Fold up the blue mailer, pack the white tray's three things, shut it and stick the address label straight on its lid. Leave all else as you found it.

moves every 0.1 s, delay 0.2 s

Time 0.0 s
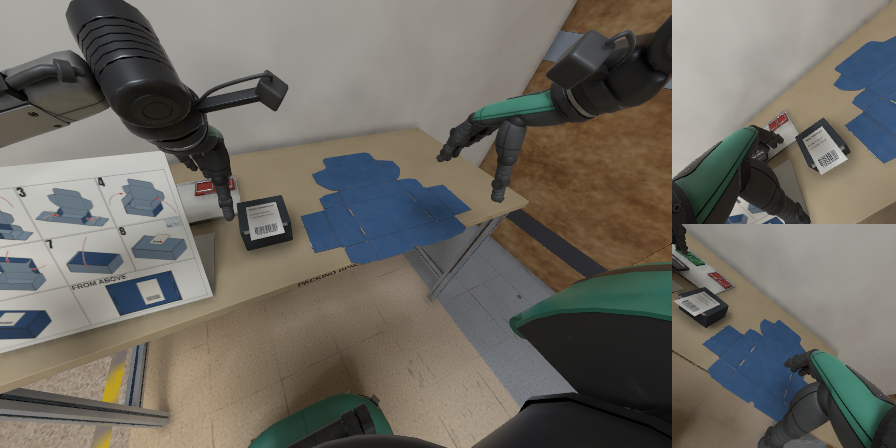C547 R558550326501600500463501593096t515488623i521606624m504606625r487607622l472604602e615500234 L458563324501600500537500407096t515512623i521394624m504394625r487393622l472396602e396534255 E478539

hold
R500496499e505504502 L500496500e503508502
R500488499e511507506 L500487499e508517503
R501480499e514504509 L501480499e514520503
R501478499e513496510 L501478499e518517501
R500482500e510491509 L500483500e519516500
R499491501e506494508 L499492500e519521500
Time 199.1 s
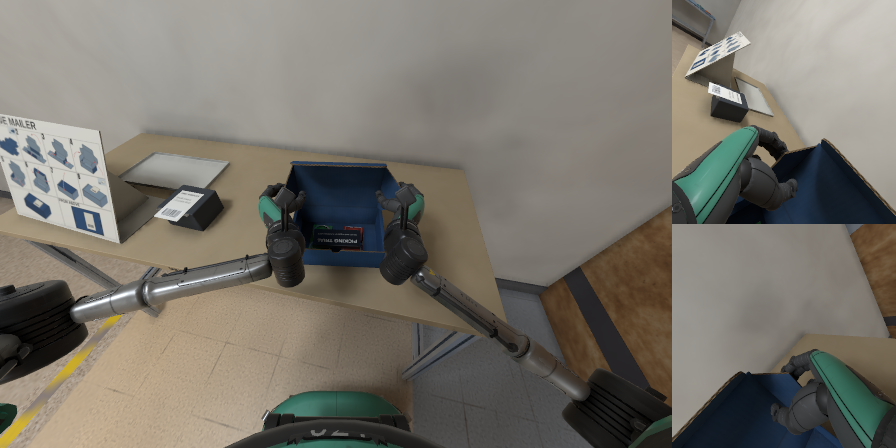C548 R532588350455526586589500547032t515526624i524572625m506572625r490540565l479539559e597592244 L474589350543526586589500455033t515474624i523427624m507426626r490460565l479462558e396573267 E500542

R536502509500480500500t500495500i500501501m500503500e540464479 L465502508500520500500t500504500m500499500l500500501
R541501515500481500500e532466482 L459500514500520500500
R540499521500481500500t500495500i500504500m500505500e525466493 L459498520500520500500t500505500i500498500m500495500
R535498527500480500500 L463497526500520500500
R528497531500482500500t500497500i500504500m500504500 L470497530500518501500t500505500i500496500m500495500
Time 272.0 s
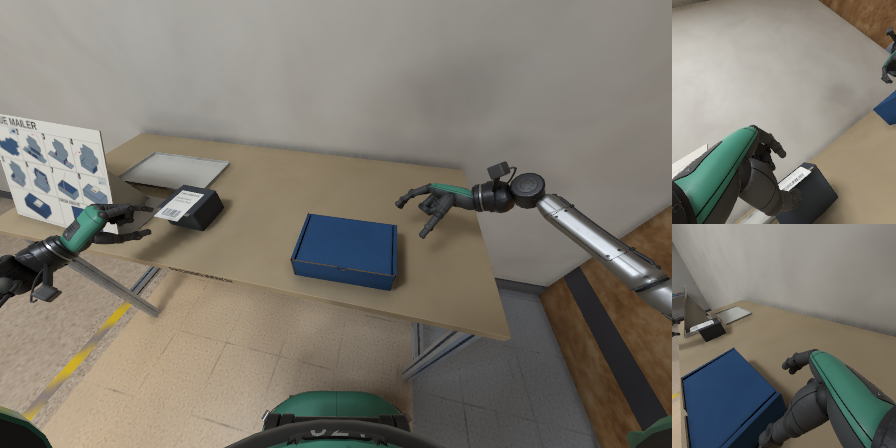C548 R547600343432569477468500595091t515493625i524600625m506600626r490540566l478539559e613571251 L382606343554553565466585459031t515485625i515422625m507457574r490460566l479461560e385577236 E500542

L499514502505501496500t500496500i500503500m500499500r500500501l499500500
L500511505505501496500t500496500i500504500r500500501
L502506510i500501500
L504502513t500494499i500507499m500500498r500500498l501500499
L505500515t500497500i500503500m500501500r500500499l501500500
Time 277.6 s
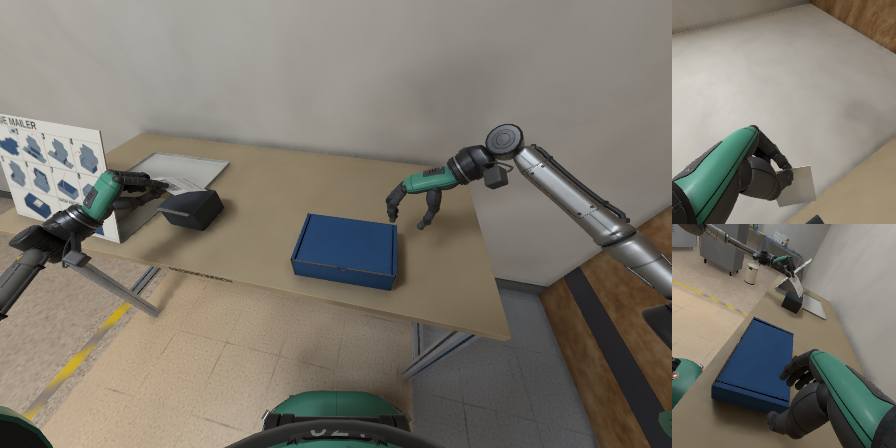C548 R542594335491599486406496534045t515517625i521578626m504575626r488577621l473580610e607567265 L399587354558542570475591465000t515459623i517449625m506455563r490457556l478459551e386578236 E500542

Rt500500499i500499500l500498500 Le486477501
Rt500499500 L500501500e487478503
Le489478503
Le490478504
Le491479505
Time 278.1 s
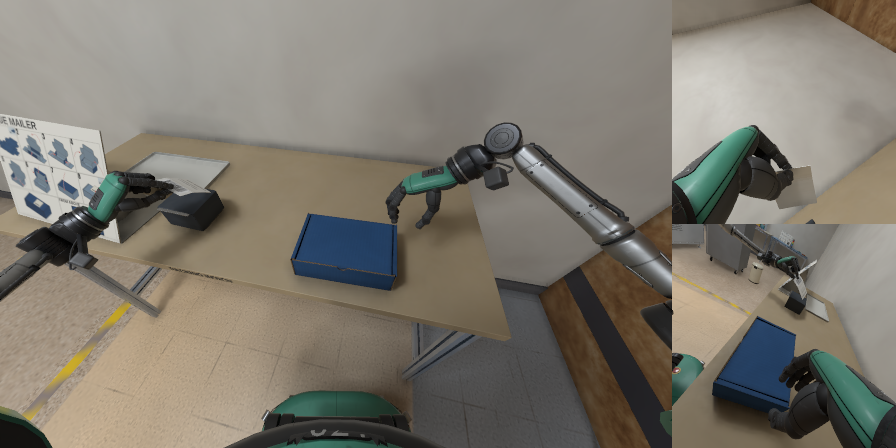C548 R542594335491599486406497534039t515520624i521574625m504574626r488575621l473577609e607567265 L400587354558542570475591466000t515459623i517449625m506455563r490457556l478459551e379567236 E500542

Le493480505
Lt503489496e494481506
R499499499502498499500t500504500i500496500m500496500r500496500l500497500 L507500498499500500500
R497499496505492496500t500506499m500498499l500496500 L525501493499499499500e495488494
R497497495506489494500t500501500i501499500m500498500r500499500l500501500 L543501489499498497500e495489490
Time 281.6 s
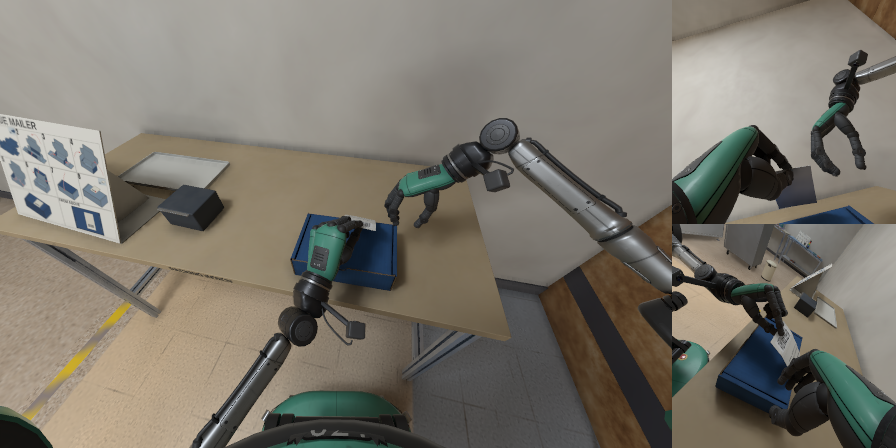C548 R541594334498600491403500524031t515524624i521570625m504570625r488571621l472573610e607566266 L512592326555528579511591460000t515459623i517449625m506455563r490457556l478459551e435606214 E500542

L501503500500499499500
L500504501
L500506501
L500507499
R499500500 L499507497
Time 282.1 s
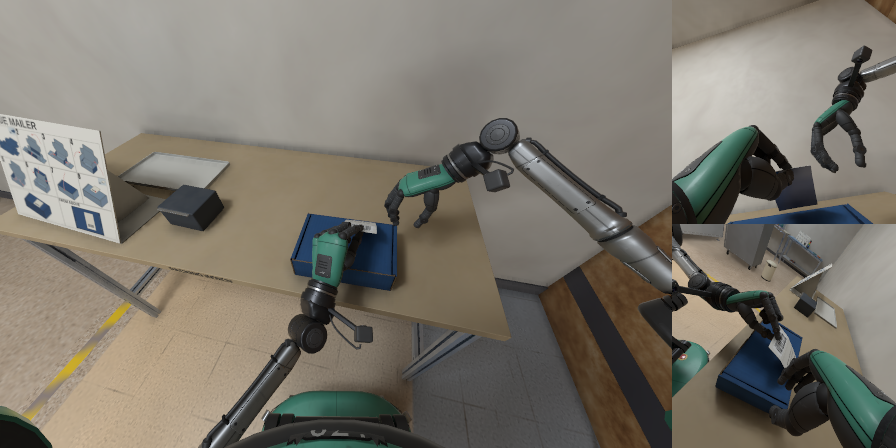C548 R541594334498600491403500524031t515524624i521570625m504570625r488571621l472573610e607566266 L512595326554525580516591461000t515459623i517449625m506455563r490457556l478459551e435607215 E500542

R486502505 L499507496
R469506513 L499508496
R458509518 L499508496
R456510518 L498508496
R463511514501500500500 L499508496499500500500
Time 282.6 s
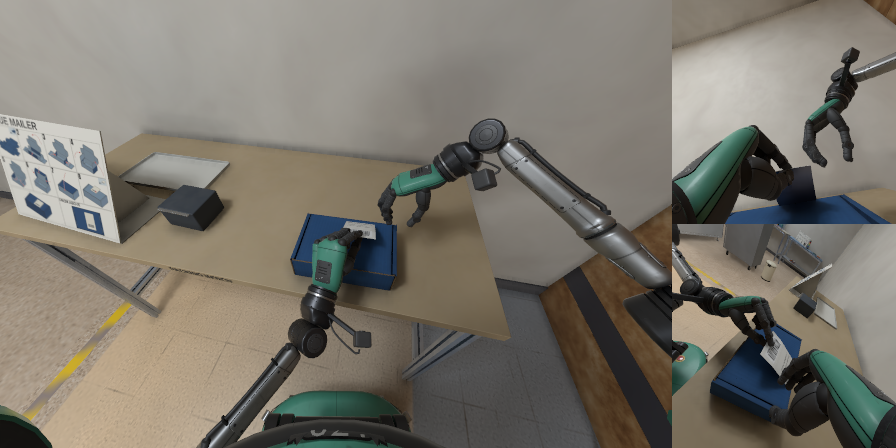C548 R533595337498600491403500524031t515524624i521570625m504570625r488571621l472573610e599568273 L512599325554525581516591461000t515459623i517449625m506455563r490457556l478459551e433606215 E500542

R472514508 L500508496
R479516505501500500500 L500507496499500500500
R482518503 L500508496
R487516502 L499508497498500501500
R493515501 L499508498
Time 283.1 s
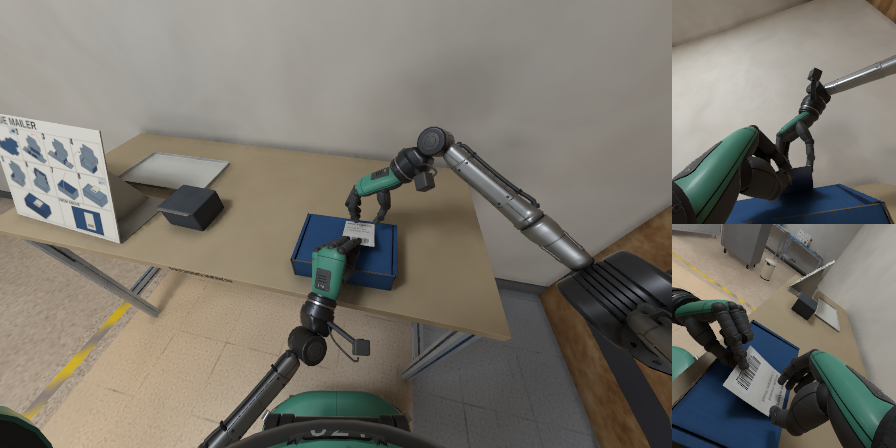C548 R518602343498600491403501524031t515524624i521570625m504570625r488571621l472573610e589571279 L511602323554526580516590460000t515459623i517449625m506455563r490457556l478459551e432606214 E500542

R499513500 L500507498498500500500
R500512499 L500508498498500500500
R500510495 L500506499
R499510489
R498510483m500502501e509503492
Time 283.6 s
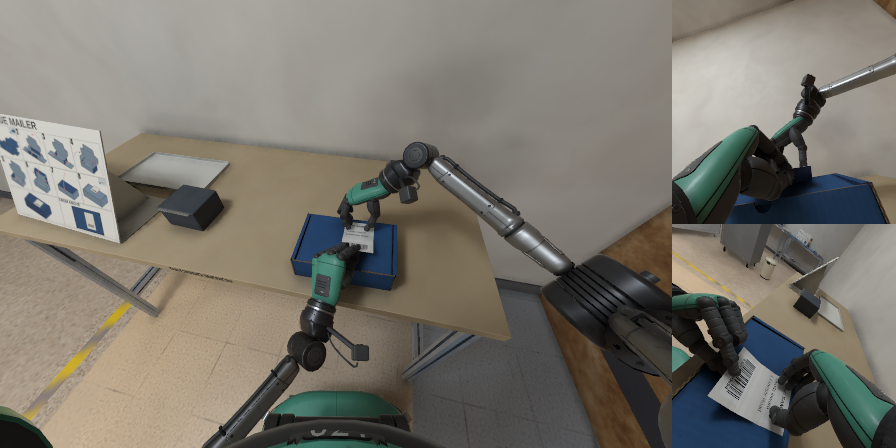C548 R515608344498600492403500524031t515523624i521570625m504569624r488571621l472573610e588573278 L511607322554529579515589457000t515459623i517449625m506455563r490457556l478459551e432606213 E500542

R498510481
R499510485
Rt505499501m501503502
hold
Rt507498501m501503502
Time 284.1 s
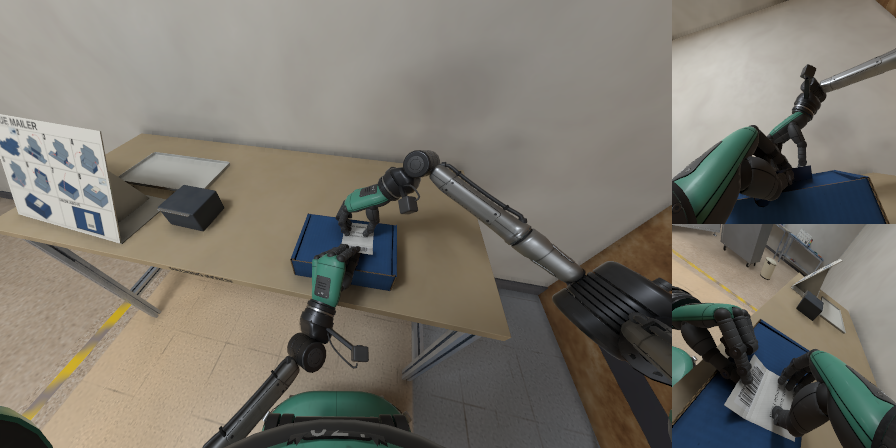C548 R514608338498600493403500524029t511525624i521570625m504569624r488571621l472573610e591574276 L511608322553529579515589457000t515459623i517449625m506455563r490457556l478459551e432606213 E500542

Rt507498501m500504502
Rt508498501 L500499500t502493498i501509497
Rm500504503 L500498501t500499500i500501500
Rt508497501m500505503 L500497501t500501500i500499500
L499496502t500501500i500498500
Lt501502500e497500502
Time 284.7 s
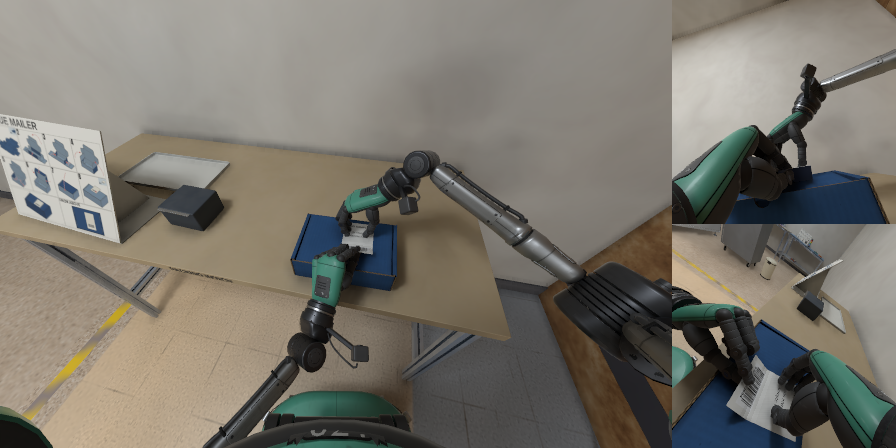C548 R514608338498600493403500524030t516524624i521570625m504568624r488571621l472573610e591574276 L511607322554529579515589457000t515460624i517448626m506455563r490457556l478459551e432606213 E500542

Rm500506503 L500498501t501502500i500497500e489500509
L500499500t501502499i500497500e482499516
Rt503497501m501507503 Lt501502499e479498520
Le479497522
Rm501508504 Lt501502500i499495500m500500502r500501501l500501501e481496521
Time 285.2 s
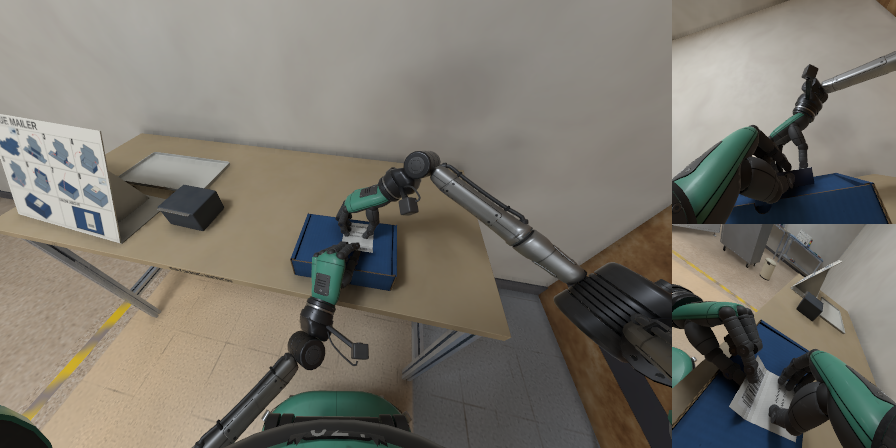C548 R514608338498600493403499524030t517524624i521570625m504568624r488571621l472573610e591574276 L511606322553529579515589457000t515465624i517445625m506455563r490457556l478459551e426605219 E500542

Rt502497501 L500498501t501504500i499494500m500501505r500501502l500501504
Rt502496501 L500498501498500501500t501505500i499494500m500501503r500502506l500501503
L500499501491500502500t501505500m500502505r500501504l501501506
Rt501496501m500509504 L500501499486500502500t501504501m500502504l501501504
L500501497484500503500m500501504r500500505l501501504e522502466
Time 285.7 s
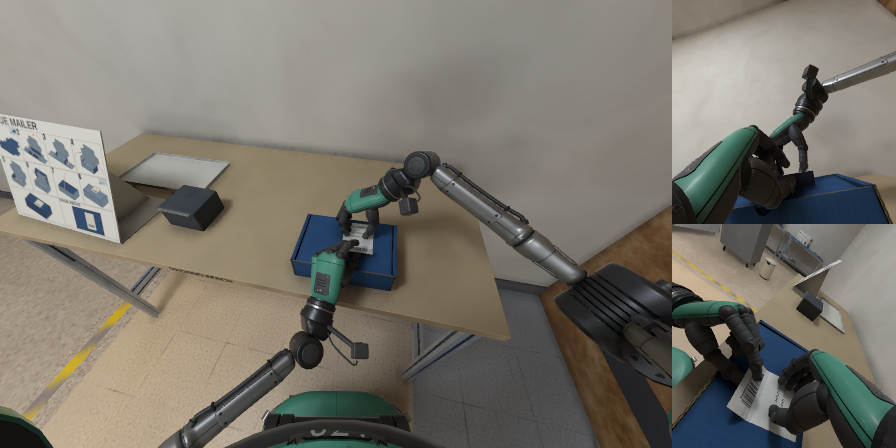C548 R514608338498600493403499524030t517524625i521570625m504568625r488571621l472573610e591574276 L511606323553531579514588455007t515470623i516439625m506456567r490459560l478460555e423605222 E500542

Rt500496500m500510503 L500500495487501502500e524500467
L499499492492501501500m500499502
L498499488496500501500t502501501
Rt499498500 L497499482498500501500m500499502r500500501e502494478
Rt497499500m499509504 L496498478
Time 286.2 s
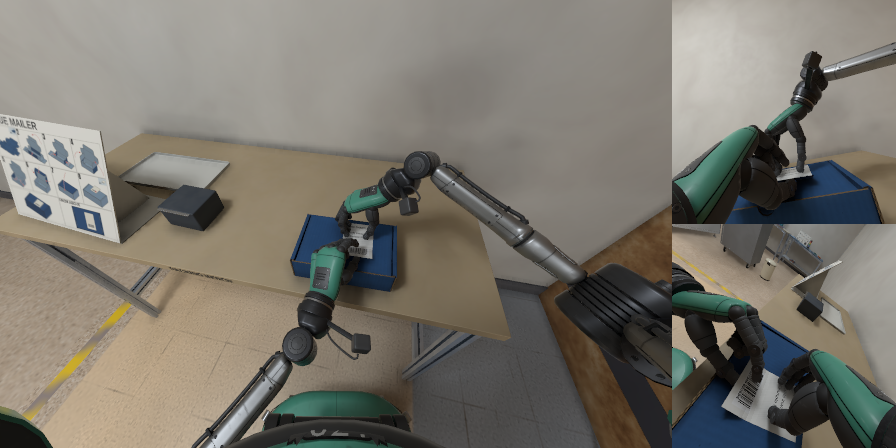C548 R513608337497600493403499524033t518522625i521570625m505570625r488571621l472573610e591574275 L510607321552549570511578438010t513472624i516438625m507457572r490460565l479461560e431605209 E500542

Rt497502500i500499500m499504502 L496497475t505500500
Rt497507499i500497500m499500501 L496498480t501498499
Rt499512498i500495499m500497500 L498499490t499496499
Rt499511498
Rt499507498i500499499
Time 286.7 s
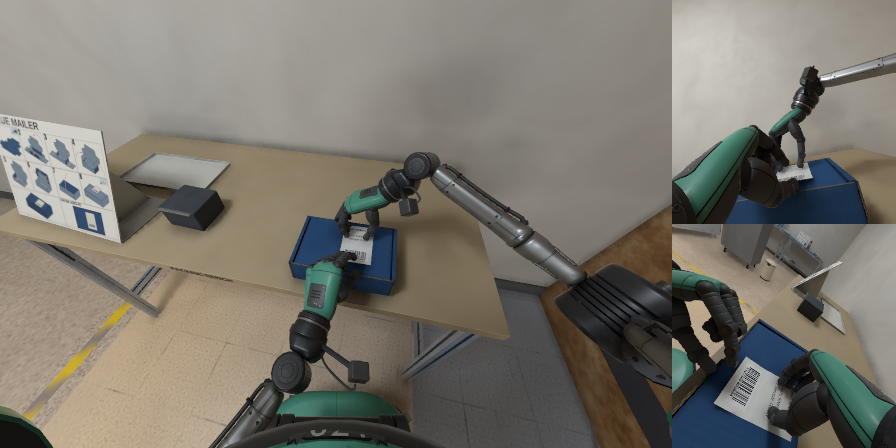C548 R513608338497600493403499524032t517523624i521568625m504571625r488571621l472573610e591574276 L509606311552550570511577437009t517471624i516438625m507457574r490460566l479461560e428601201 E500542

Rt499500500i500502500
Rt499497501
Rt499495502i500502501m499500502
Ri500502501
Rt499494501 L501501502
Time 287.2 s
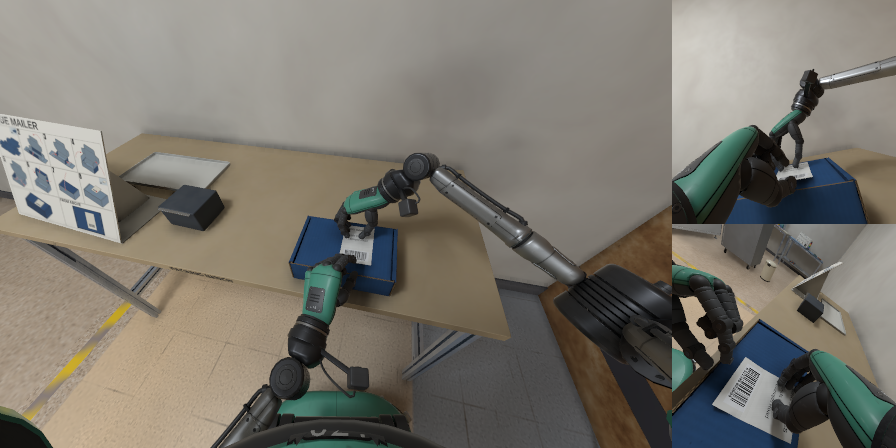C548 R513608337497600493403499523022t515532623i521568625m505569624r488571621l472573610e591574276 L509606310552550570511577437006t515468624i516438625m507457574r490460566l479461560e428601201 E500542

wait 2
Rt500495501i500501500
Rt500495501
L501501501
L497504493
R505509500 L493507481
R506508500 L491514478
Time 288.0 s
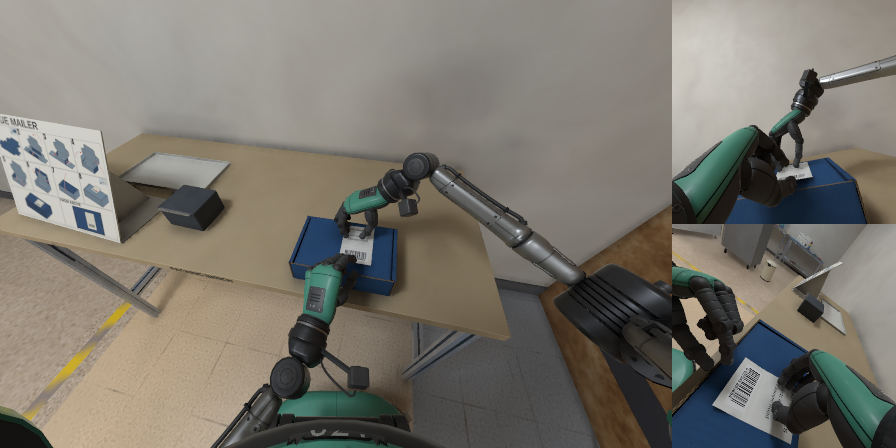C548 R513608337497600493403499523024t515530623i521569625m504569624r488571621l472573610e591574276 L509606310552550570511577437006t515468624i516438625m507457574r490460566l479461560e427601201 E500542

R507508499499502498500t500495501 L494521484
R507507499 L498525496
R507507499498502499500 L501525504
Rt500500501i500499500 L502521510
R506506499498502498500t500502500 L503516511499500500500
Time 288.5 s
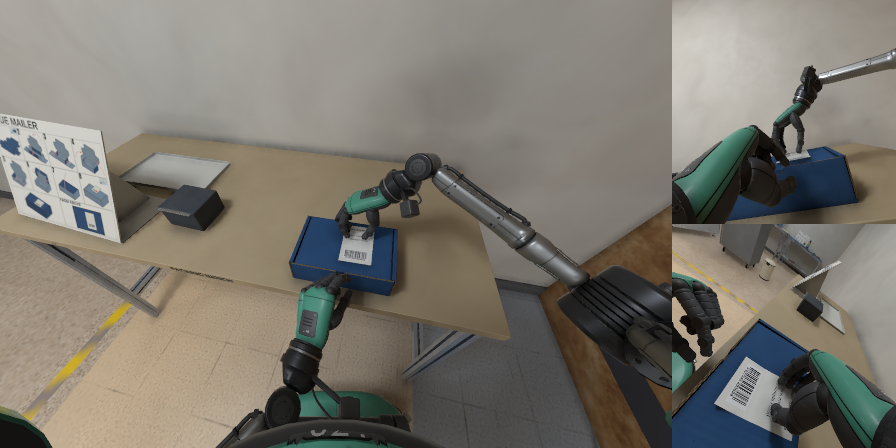C548 R514608337497600493403499525030t515526624i521569625m504572625r488571621l472573610e593574275 L506614303552549570511577437006t515468624i516438625m507457574r490460566l479461560e419599202 E500542

R504506494t500501500 L502509509
R502507487t500499500
R499507482t500496500i500501500
R498507480 Li499497501
R498506480m500502502
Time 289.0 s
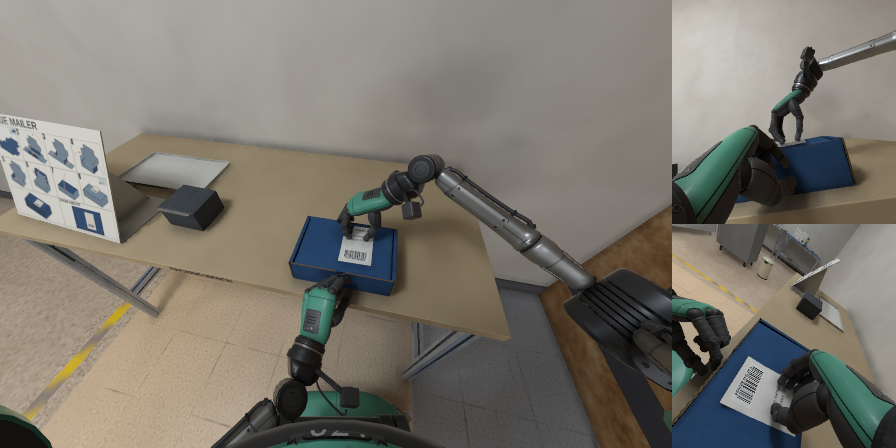C548 R515608334497600493404499527027t515527624i521568625m504569624r488571621l472573610e595575272 L506620306552550569511577437005t515468624i516440625m507457574r490460566l479461560e419600205 E500542

R497506480t501497501i500501500 Li499496501
R497506479m501504502
R497506479t502498501 Li499495501
R497507480m501505502
R497507480 Li499494501
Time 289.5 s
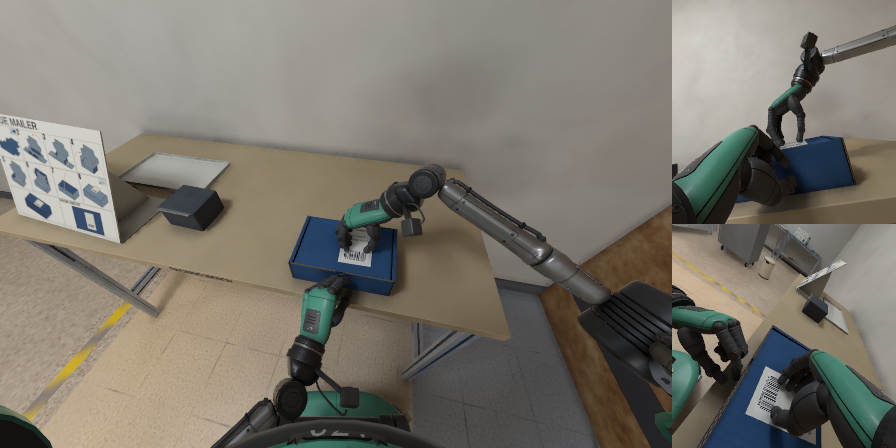C548 R513609325498600493404500527030t514524624i521570625m504568624r488571621l472573610e598576268 L506620306552550569511577437005t515468624i516440625m507457574r490460566l479461560e419600205 E500542

R498507485t503499500m500505502 Li499494502
R499507491
Rt503499500m500505503 Li498494502
Rt503500500 Li498493501
Rm500505503
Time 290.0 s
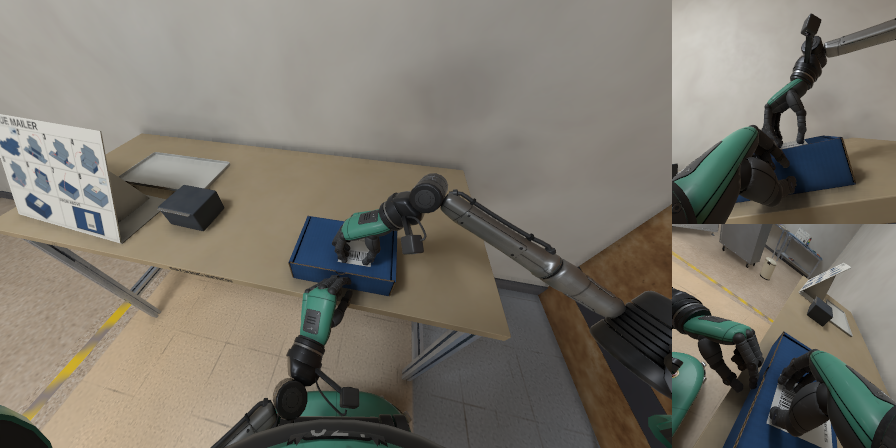C548 R511609319498600493404500527032t514523624i521570625m504569624r488571621l472573610e599576267 L506620306552550569511577437005t515468624i516440625m507457574r490460566l479461560e419600205 E500542

R500503498 Li498492501
R499494496m500506503
R497484495t499501500 L497497499t500501500i498492501
R496475496t498501500m500502501 L489489487500500501500
R496471496t498498500i500503500m500500498r500503500l500503500 L478481480499502503500t500505500i499494500
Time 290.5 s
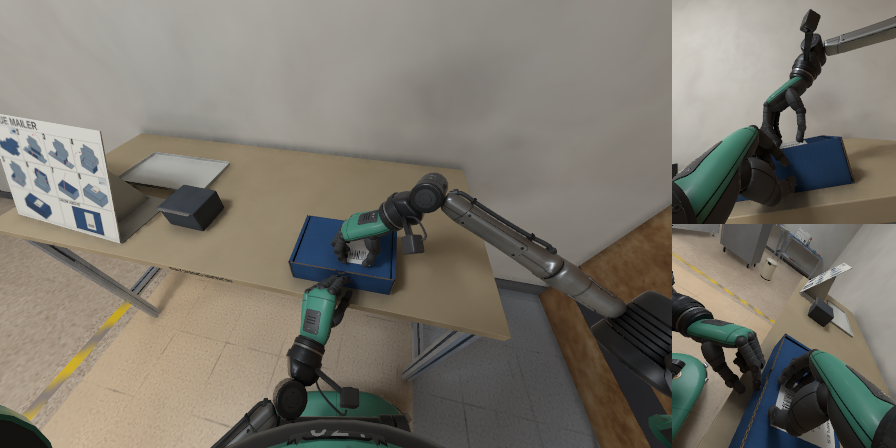C548 R511606317498600492404500527034t517523624i521570625m504574627r488571621l472573610e599575267 L506620306552550569511577437008t515469624i515434626m507457574r490460566l479461560e419600205 E500542

R497466497m500499498 L468476490497506506500i500500499e469477483
R498464498t500497500i500503500m500500498r500503500l500503500 L464475506496509509500t500504500e476480485
R499465499t500494500i500505500m500504500r500505500l500505500 L466476514497509510500t500505500i501499499e478484494
R500467500m500504500 L470478514498508509500
R500472500m500503500 L471478514497508509500t500504500i500496500e444471537
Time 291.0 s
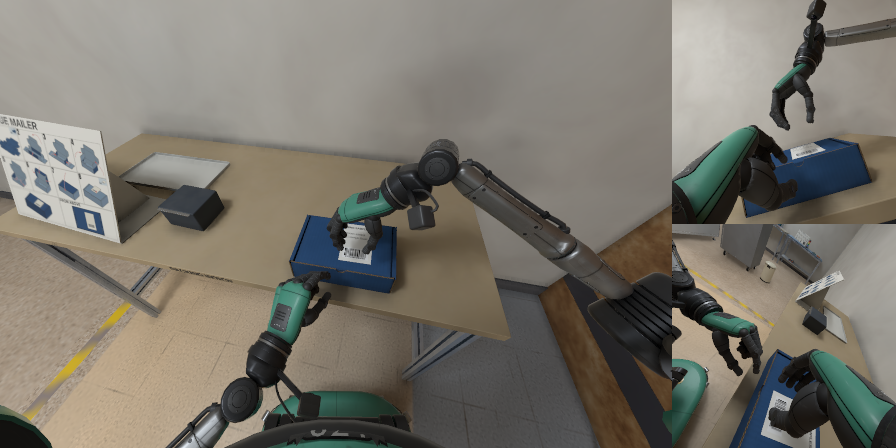C548 R510590316498600492404501527040t515520624i521574625m504575625r488575621l472577610e599571272 L491610304552559562496574433015t515474624i515431625m507457574r490460566l479461560e407591197 E500542

R500484500 L466477516496509510500t500505500i500495500e433452552
Rr500501500 L461475518495510512500t500505500i500495500e433432555
L459474519495511513500t500507500i500494500e444417550
L464476517495510512500t500504500i500497500e461416540
L474481513496507508500t500507500i500493500e479435525
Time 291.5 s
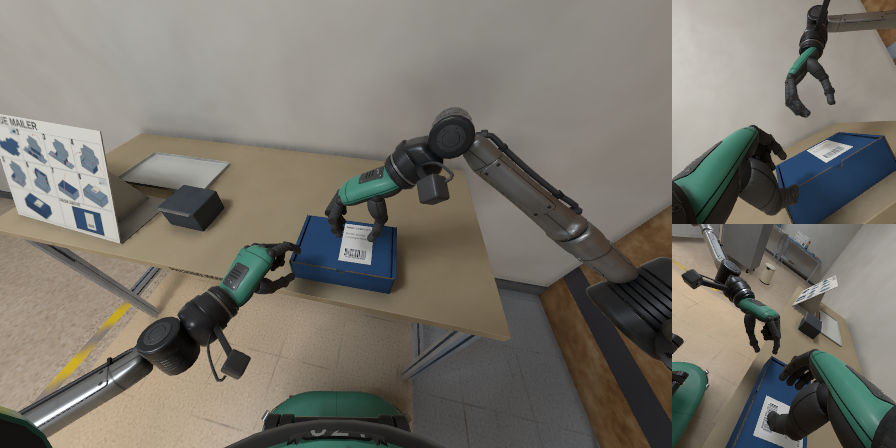C548 R510583316499600492404501527046t515516624i521577625m504578625r488578621l472580610e598568274 L473598312549572549471566431027t515482624i515424625m507457574r490460566l479461560e377564220 E500542

R500500500 L482487509497505506500e491461511
L484489508498504505500e496476502
L484490508499504505500e497482500
L488491507500504503500e497485500
L494496504
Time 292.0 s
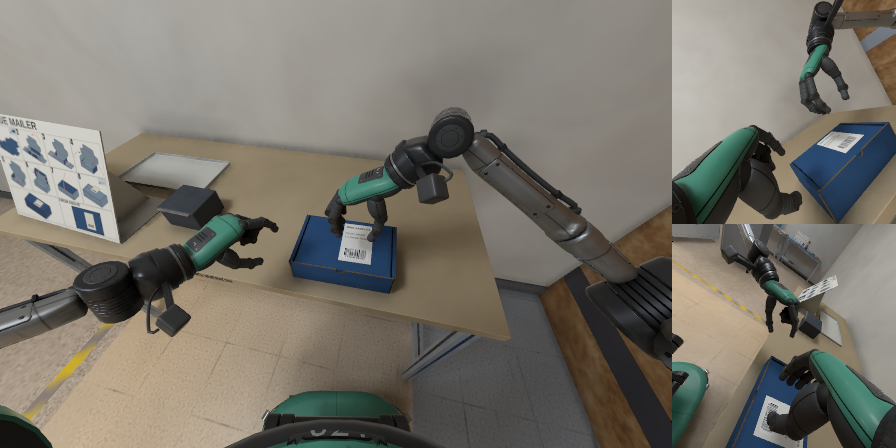C548 R510583316498600492404501527047t515516624i521577625m504578625r488578621l472580610e598569274 L462591317545580540457559432037t515489624i515417625m507457574r490460566l479461560e371543226 E500542

hold
hold
hold
hold
hold
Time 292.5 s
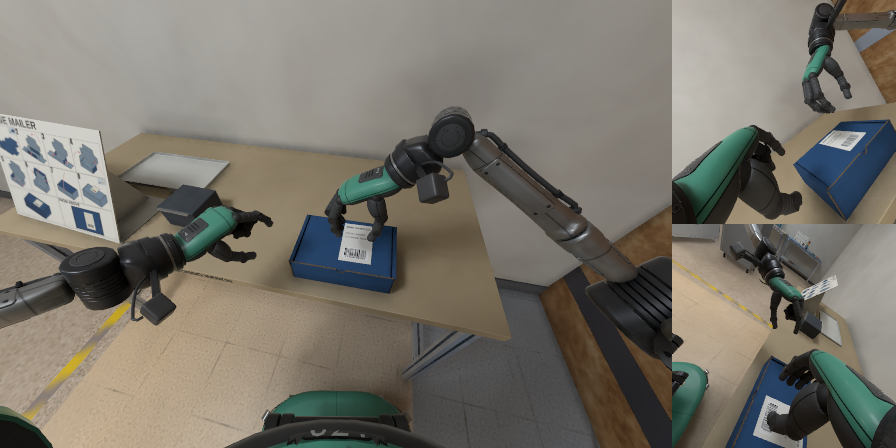C548 R510582316498600492404501527047t515516624i521577625m504578625r488578621l472580610e598568274 L461590318545580539455558433037t515489624i515417625m507457574r490460566l479461560e371541226 E500542

hold
hold
hold
hold
hold
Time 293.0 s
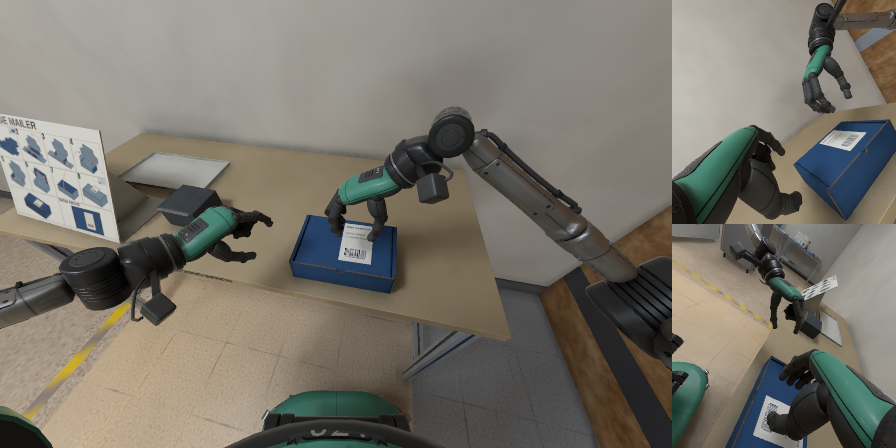C548 R510582316498600492404501527047t515516624i521577625m504578625r488578621l472580610e598568274 L461590318545580539455558433037t515489624i515417625m507457574r490460566l479461560e371541226 E500542

done
